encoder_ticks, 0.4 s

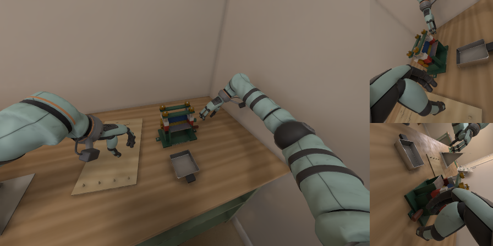R joints 77 52 -41 50 143 -107 -62, 639 -274 107, 26 10 -96, -21 98 4, 37, tips 12 14 105, 20 64 106, 5 64 105. L joints 74 56 -40 125 102 -99 69, 459 85 162, 0 0 -100, -76 65 0, 30, tips 12 -18 105, 20 -61 105, 5 -61 105. Torso joints 204. Base. Camera 175 -23 476, 75 -22 -63, -24 -97 4
2927,2643,1584,2612,3678,836,1345,37,12,14,105,20,64,106,5,64,105,2896,2687,1595,3465,3203,916,2836,30,12,-18,105,20,-61,105,5,-61,105,204,0,0,2048

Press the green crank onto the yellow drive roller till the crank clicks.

2875,2608,1680,2531,3673,904,1893,38,13,14,105,20,64,106,5,64,105,2893,2686,1595,3465,3201,917,2835,30,12,-19,105,20,-61,105,5,-60,105,205,0,0,2048
